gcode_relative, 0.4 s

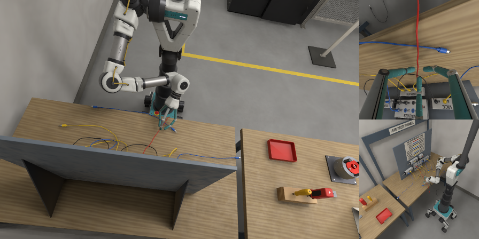R 420 16 857, 63 -23 -74, 64 69 33, 25, tips 0 -19 199, 16 10 199, -17 10 200. Base. Camera 911 23 1964, -45 7 -89, -10 99 13

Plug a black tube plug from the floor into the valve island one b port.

G91 G1 X-5.1 Y-13.3 Z1.4 A0.0 B0.0 C0.0 S25.6
